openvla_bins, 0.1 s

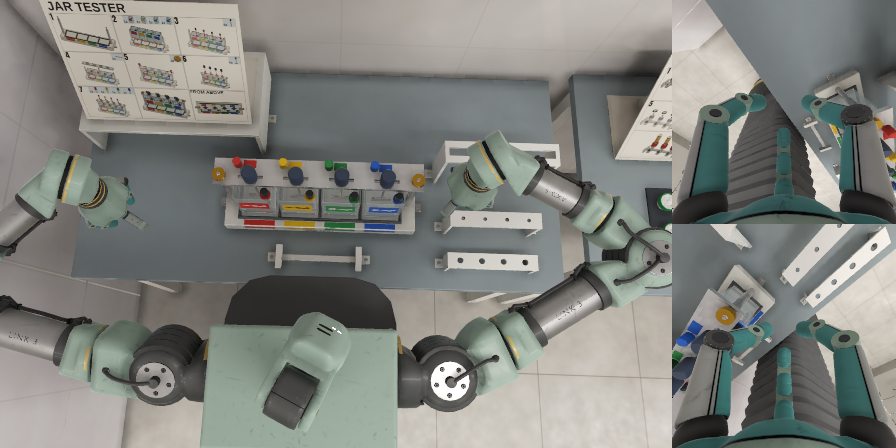R 257 -48 1025, 0 24 97, 23 95 -23, 32, tips 0 -23 146, 21 12 147, -21 12 147. L -434 -19 1014, 0 24 97, 4 -97 24, 47, tips 0 31 147, 27 -16 147, -27 -16 147. Base. Camera 1283, 0 -24 -97

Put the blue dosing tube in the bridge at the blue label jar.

144 138 126 128 131 140 57 128 128 128 128 128 128 128 128 128 128 128 128 128 128 128 85 128 128 128 128 128 128 128 128 128 128 128 128
